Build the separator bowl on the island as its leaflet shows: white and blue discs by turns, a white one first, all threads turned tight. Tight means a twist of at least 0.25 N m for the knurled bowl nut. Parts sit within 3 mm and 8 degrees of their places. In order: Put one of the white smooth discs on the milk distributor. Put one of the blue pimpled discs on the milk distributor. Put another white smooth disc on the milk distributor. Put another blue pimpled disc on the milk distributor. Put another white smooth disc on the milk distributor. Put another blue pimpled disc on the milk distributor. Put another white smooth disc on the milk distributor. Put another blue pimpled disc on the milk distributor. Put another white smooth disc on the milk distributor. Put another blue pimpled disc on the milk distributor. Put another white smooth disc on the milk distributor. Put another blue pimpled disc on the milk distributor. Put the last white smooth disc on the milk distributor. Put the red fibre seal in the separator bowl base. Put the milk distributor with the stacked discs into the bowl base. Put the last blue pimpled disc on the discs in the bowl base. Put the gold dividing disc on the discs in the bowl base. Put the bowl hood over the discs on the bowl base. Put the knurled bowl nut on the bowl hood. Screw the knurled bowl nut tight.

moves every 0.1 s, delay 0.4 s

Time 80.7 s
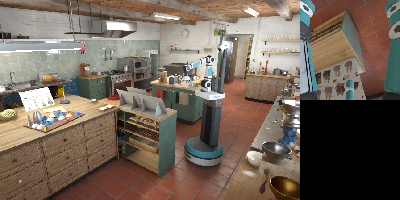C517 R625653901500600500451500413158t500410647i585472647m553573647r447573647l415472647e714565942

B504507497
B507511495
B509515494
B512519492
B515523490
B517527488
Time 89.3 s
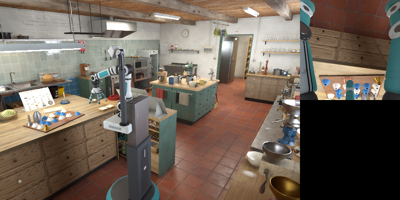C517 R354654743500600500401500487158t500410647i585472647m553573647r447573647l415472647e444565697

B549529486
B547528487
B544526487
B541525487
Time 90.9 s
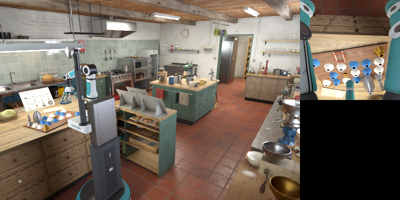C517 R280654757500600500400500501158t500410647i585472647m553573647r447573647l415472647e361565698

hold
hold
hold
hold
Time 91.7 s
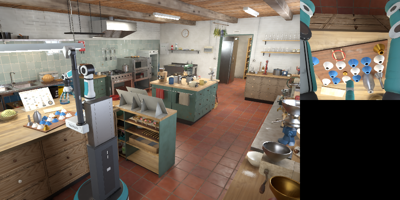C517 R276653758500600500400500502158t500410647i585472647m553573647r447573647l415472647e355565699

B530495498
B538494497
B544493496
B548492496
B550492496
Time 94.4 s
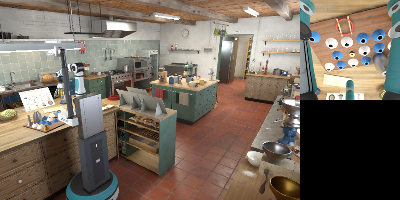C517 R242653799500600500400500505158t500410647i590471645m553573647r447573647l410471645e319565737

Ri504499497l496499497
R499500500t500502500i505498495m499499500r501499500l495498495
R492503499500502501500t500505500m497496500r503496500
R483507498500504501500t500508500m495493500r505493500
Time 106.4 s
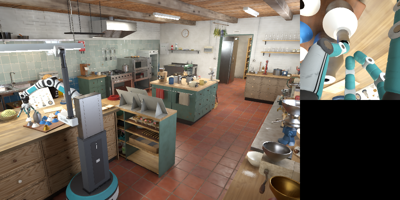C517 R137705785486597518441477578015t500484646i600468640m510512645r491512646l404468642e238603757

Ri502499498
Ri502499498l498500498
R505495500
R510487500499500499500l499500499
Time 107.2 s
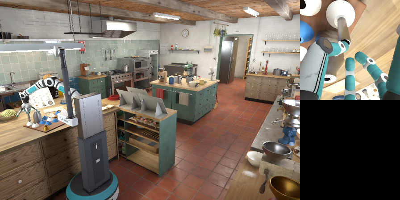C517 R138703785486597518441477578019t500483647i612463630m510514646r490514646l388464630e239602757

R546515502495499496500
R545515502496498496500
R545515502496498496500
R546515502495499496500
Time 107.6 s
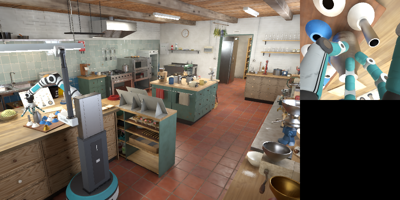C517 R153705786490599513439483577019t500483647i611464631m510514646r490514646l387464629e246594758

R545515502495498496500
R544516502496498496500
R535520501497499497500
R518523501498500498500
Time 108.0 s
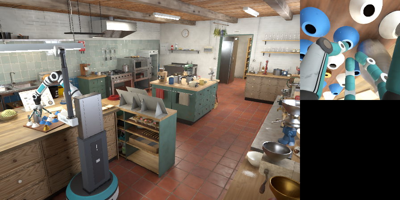C517 R173713786495600506436492576019t500483647i611464631m510514646r490514646l387464629e253588760

R506519500499500499500
R501508500
hold
hold
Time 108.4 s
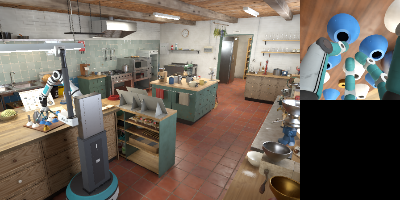C517 R189721787499600500434499575019t500483647i611464631m510514646r490514646l387464629e257585763

R501504501
R501510501
R501512501
R502510500
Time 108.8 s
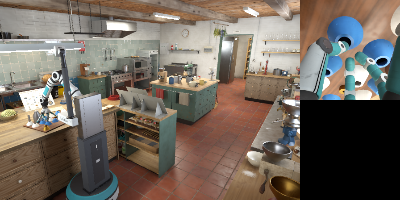C517 R190725786500600500434500575019t500483647i611464631m510514646r490514646l387464629e255587764

R502505500
hold
hold
Rt500502500m499499500r501499500
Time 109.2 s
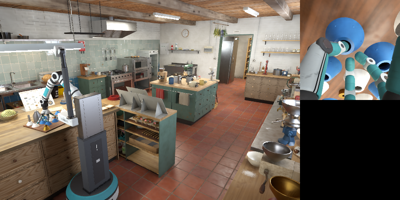C517 R190730787500600500434500575019t500483647i611464631m510514646r490514646l387464629e253589765

Rt500505500m498496500r503496500
Rt500505500
Rt500505500m497496500r503496500
Rt500501500m499499500r501499500
Rt500504498i501500499m498497498r502497498l502500502
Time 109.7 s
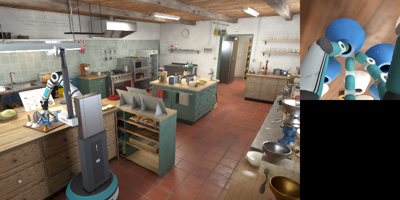C517 R190731787500600500434500575018t500484647i611464631m510514646r490514646l387464629e252590765

Rt500507495i498501502m496495496r504495496l506502505
Rt500509495i494502505m495494496r504494496
R501498500t500507496i493502506l506502505
R501491500i493502505l506502505
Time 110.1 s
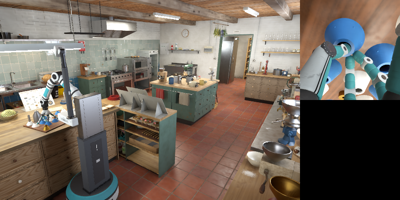C517 R190730787500600500434500575009t500488647i611464631m508510647r492511647l387464629e252590765

R502481500i494502505l506502505
R501468500i495502503r504495497l506502504
R499459500i495502503l506502504
R489458500501500501500
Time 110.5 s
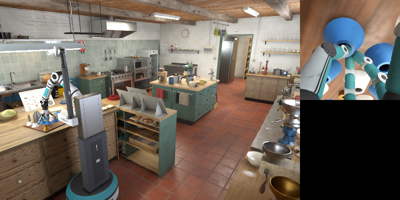C517 R190730787500600500434500575006t500490645i605466636m507509646r493509646l394466635e252590765

R478462499502501502500i495502503r505496497l506502503
R467472498503502502500i494502503
R459480499505502503500
R456484499505501504500i496501502l505501502
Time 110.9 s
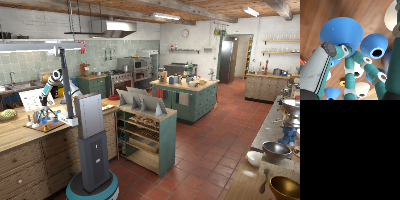C517 R189715787499600500434499575005t500491645i598468641m507509646r493509646l401468640e258583762

R456484498504501504500i496501502l504501502
R456485498504502504500
R456485498505502504500
R456485498505502505500
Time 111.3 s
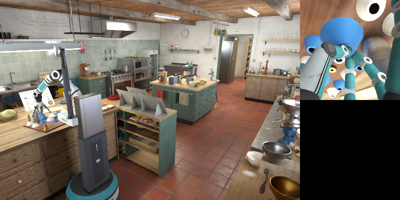C517 R172704786495600506436492577005t500491645i592470644m507509646r493509646l407470643e257584759

R458487498505502505500
R466501499504501504500
R476516499503501503500
R488521500
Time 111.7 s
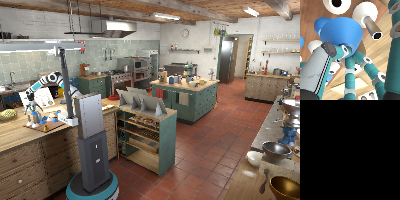C517 R151698786490599513439484577005t500491645i589471645m507509646r493509646l410471645e249591758

R497518500
R502510500
hold
hold
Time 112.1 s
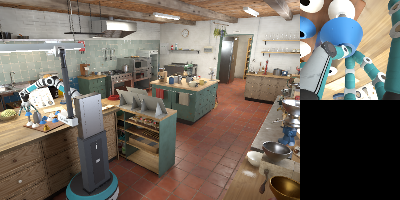C517 R137701785487597519441477578005t500491645i589471645m507509646r493509646l411471645e240601757

hold
Rt500504498m496496497r504497497
Rt500501499m499499499r501499499
Rt500499500m500501500r500501500
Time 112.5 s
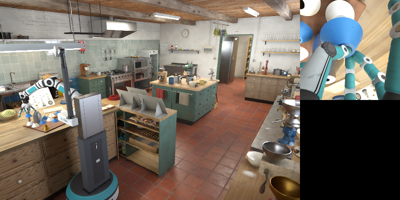C517 R137705785486597519441477578005t500491645i589471645m507509646r493509646l411471645e238603757

Rr500501500
Rt500499500m501501500r499501500
hold
Rt500497500m502502500r498502500
Rt500495500i510497495m502503500r498503500l490497495
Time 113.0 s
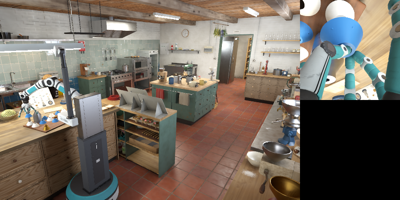C517 R137705785486597519441477578008t500489646i589471645m507510646r493510646l411471645e238603757

Rt500495501i513496492l487496492
Ri513496492m501503501r498503501l487496492
Rt500498501i512496491l487496491
Ri511496492l490497492
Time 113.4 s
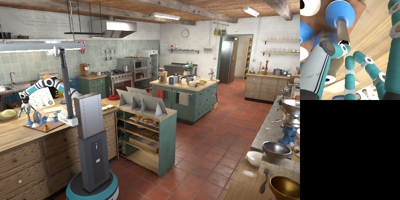C517 R137705785486597519441477578011t500487646i589471645m509511646r492511646l410471645e238603757

Ri509497493l492498494
Rm501500500l497499497
Ri502499498
R502496500l496499496
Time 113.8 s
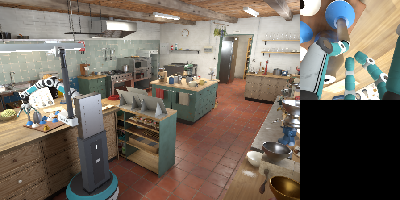C517 R137705785486597519441477578019t500483647i605466635m510514647r490514647l393465634e238603757

R503485500
R507476498499500500500i501500499
R521485490495498496500l498499498
R535503484491496492500
R539518482489496491500i502499498
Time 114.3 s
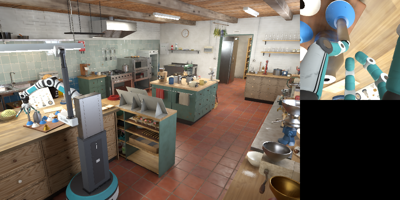C517 R137704785486597519441477578019t500482647i612464630m511514647r489514647l390465632e239603757

R536528483489496491500l496499496
R526538489492497494500
R515545494i501500499
R507541497499500499500
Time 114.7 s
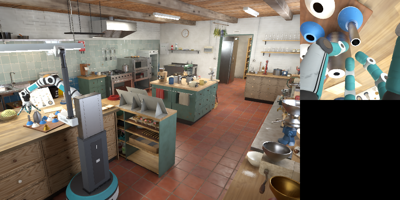C517 R145700781491599512438485577020t500482647i611464631m511514647r489514647l390465632e243597757

R503532499l498499497
R502517500
Ri502499498
Rl498499498
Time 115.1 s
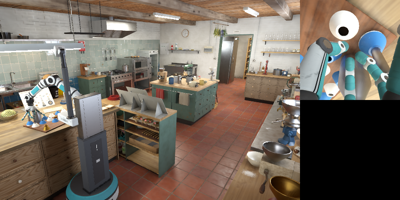C517 R157716775499600500434499575020t500482647i613463629m511514647r489514647l390465632e242599758

Rl498499498
R501500501
R502505501
R502509501
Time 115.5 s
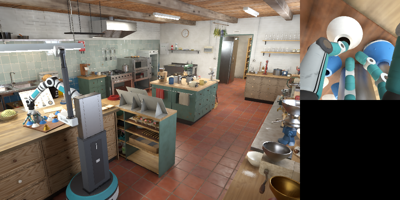C517 R157725775500600500434500575020t500482647i611464631m511514647r489514647l391465633e239603758

R502511501
R502509501
R502505500
R501501500
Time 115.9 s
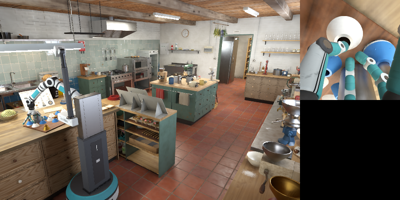C517 R157726775500600500434500575020t500482647i613463629m511514647r489514647l392465633e239603759

hold
hold
Rt500502500m499499500r501499500l495499496
Rt500505500m497496500r503496500
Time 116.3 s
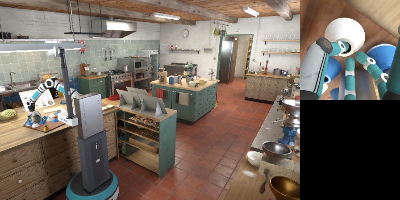C517 R157731775500600500434500575020t500482647i613463629m511514647r489514647l392465634e237606759

Rt500505500
Rt500505500m496496500r503496500l497499497
Rt500502499i499500500m498498499r501498499
Rt500505497i498501502m497496497r503496497l500499500
Rt500508495i495502504m496494496r505494496l503501503
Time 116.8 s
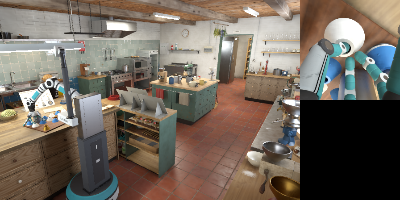C517 R157731775500600500434500575014t500486647i613463629m509512647r491513647l389464631e237606759

Rt500509495i494502505m496494496r505494496l506502505
R502498500t500508496i494502505l508502506
R502491500t500507496i496501503l506502505
R501482500i498501502m495494496l506502505
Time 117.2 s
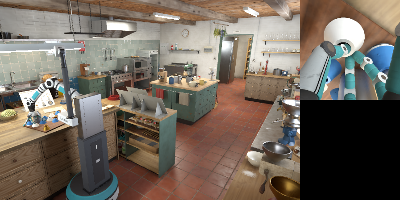C517 R157731775500600500434500575008t500489646i610464632m507510646r493510646l389464631e237606759

R501469500l506502504
R501459501t500505497i499500500l503501502
R497454502l502501501
R492454505i498501501l503501502
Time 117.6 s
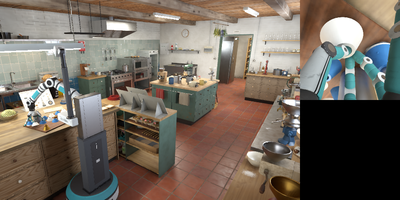C517 R157728775500600500434500575006t500491645i601467639m507509646r493509646l397466637e238605759

R483458509504502503500i495502503
R475463512509503507500
R470469514510503508500i495501503
R468476515509504508500
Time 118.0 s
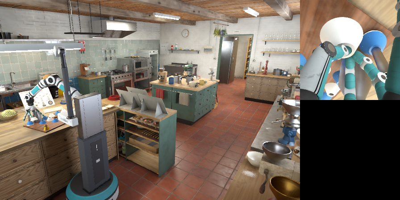C517 R156710776500600500434500575006t500490645i599468640m507509646r493509646l402468641e243598758

R475499513507503506500
R484520509505502504500
R492526504503501503500
R499520501
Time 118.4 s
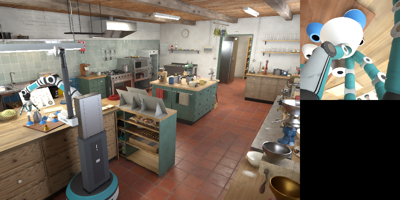C517 R144695782491599512438485577006t500490645i594469643m507509646r493509646l404469643e244596757

R502509500
R503502500
hold
hold
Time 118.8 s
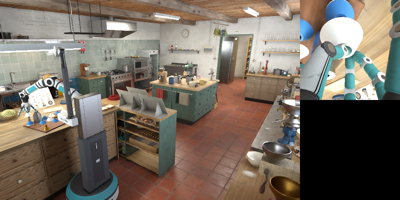C517 R136703785486597519441477578006t500490645i593469644m507509646r493509646l404469643e239602757

Rt500504498m496496497r504496497
Rt500501499m499499499r501499499
Rt500499500m500501500r500501500
hold
Rt500499500m501501500r499501500
hold
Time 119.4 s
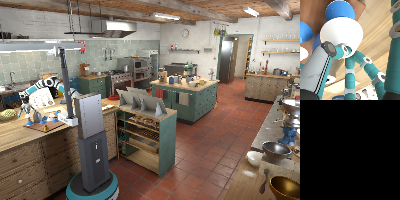C517 R137705785486597519441477578006t500490645i593469644m507509646r493509646l404469643e239603757

Rt500497500m502502500r498502500
Rt500497500m502503500r498503500
Rt500496500i509497494l492497495
Ri512496492m501502500l491497493
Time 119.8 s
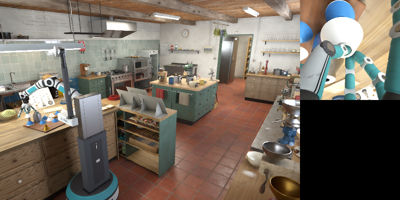C517 R137705785486597519441477578009t500489646i593469644m508510646r492510646l404469643e239603757

Rt500497501i512496492r499502501l491497493
Ri511497491l491497493
Ri508498493m501501501l491497493
Ri504499496
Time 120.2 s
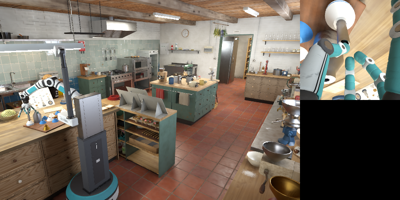C517 R137705785486597519441477578015t500485646i595469643m509513646r490513646l403468642e239603757

Ri502499498l497499497
R502497500
R505486501
R511476504l497499497
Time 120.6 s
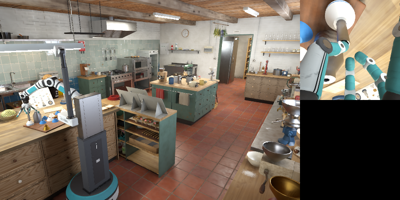C517 R137705785486597519441477578019t500482647i608465634m510514646r490514647l390464632e239603757

R527483510498499498500
R543498516496499497500
R550507520495499497500
R550510520496498496500
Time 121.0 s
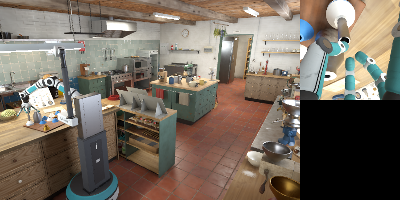C517 R138701786486597519441476578020t500482647i607465635m511514647r490514647l390464632e240602757

R549511519496498496500
R549511518496499496500
R550511518496499496500
R550511518496498496500
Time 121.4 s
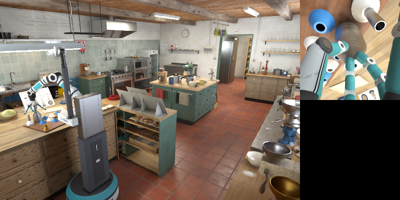C517 R156701793489599513439483577020t500482647i607465635m511514647r490514647l388464630e249591760

R550511519496498496500
R548512519496499496500
R542521516496499497500
R533530512497499498500
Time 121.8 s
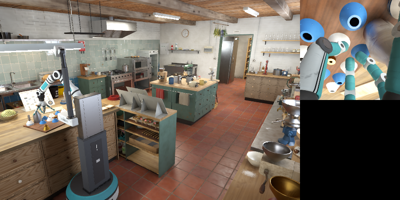C517 R178706800494600507436491577020t500482647i607465635m511514647r490514647l388464630e258585764

R519533507
R507530502500500499500
R501518500
hold
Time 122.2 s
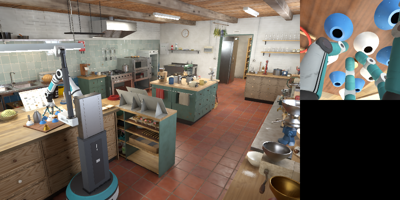C517 R197715808499600500434499575020t500482647i607465635m511514647r490514647l388464630e264582770

hold
R502498500
R502500500
R501505500
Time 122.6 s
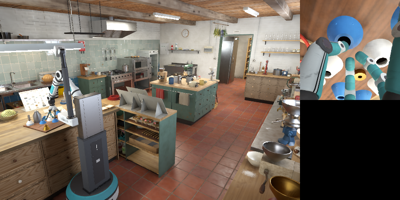C517 R200725809500600500434500575020t500482647i607465635m511514647r490514647l388464630e259587774

R501509500
R501511500
R502510500
R502505500
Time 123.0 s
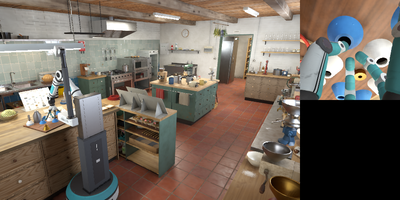C517 R200726809500600500434500575020t500482647i607465635m511514647r490514647l388464630e260587774

hold
hold
hold
Rt500502500i506498494m498498500r501498500l499500499
